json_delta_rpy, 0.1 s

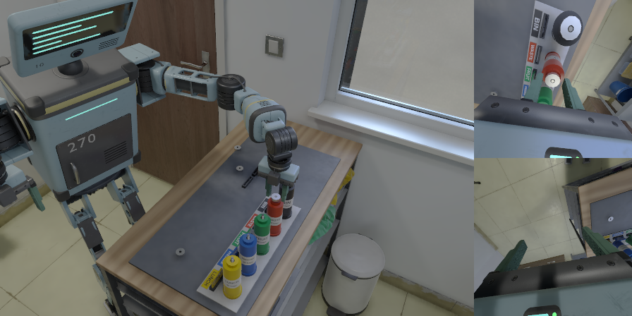R 375 -332 358, 9 1 -100, -17 99 0, 110. L 629 294 187, 0 0 -100, 95 32 0, 39. Base. Camera 1141 -373 1025, -55 54 -64, 70 72 0

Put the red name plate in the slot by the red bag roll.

{"left": {"position": {"x": -4.1, "y": -0.6, "z": 9.0}, "rotation": {"roll": -0.1, "pitch": -0.2, "yaw": 2.5}}}
